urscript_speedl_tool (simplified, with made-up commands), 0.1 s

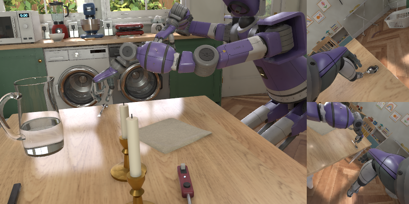R 51 187 1367, 0 100 0, -81 0 -59, 96, tips 15 -12 123, 21 106 124, 4 106 125, -13 107 122. L -218 321 1100, -8 100 0, 99 8 6, 17, tips 15 -31 124, 24 -62 126, 7 -64 126, -10 -40 64. Camera 375, -1 30 95, 100 4 0

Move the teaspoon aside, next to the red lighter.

right: speedl(in_tool([0.001, 0.000, 0.000, 0.00, 0.00, 0.00]), a=5)
right: rq_move(0)
right: set_thumb([0.000, 0.000, 0.000])
right: set_index([0.000, 0.000, 0.000])
right: set_middle([0.000, 0.000, 0.000])
right: set_ring([0.000, 0.000, 0.000])
left: speedl(in_tool([0.001, -0.017, 0.038, -0.02, -0.01, 0.24]), a=5)
left: rq_move(181)
left: set_thumb([0.000, 0.000, 0.000])
left: set_index([0.000, 0.000, 0.000])
left: set_middle([0.000, 0.000, 0.000])
left: set_ring([0.000, 0.000, 0.000])
